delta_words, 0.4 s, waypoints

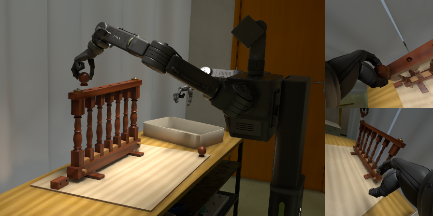R 122 385 2193, -16 92 -36, -95 -25 -20, 50, tips 12 8 105, 20 70 105, 5 70 105, -8 34 55, -18 33 50. L -302 215 1717, 1 100 -1, 97 -1 -24, 38, tips 13 -13 105, 20 -63 105, 6 -64 105, -9 -36 47, -18 -35 43. Base. Camera 658, 1 19 98, 100 -4 0

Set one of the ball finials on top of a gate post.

R right 0 open 1t500500500i500500500m500500500r500500500l500500499 L left 23 down 4 away 9 tipleft 1 close 15t501484497i499508498m500508498r500500500l500500500 B500500500
